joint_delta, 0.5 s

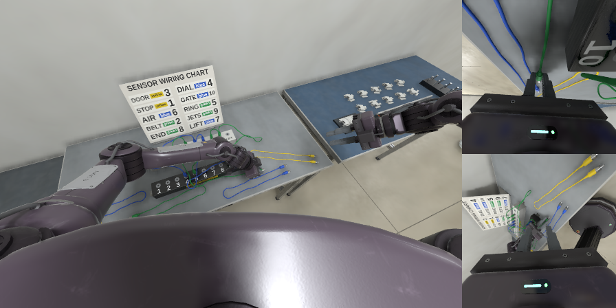R joints 74 91 -81 98 -60 37 -36, 447 -368 249, 22 65 -73, -54 -54 -64, 28. L joints 53 16 -92 82 -36 -18 56, 421 -139 25, 11 -57 -82, 98 19 0, 12. Torso joints 873. Base. Head 0 60. Camera 122 -3 707, 49 0 -87, 0 -100 0

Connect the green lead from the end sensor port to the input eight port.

R500501500501500500500500 L611559565648355477581488 B500500500 E499500
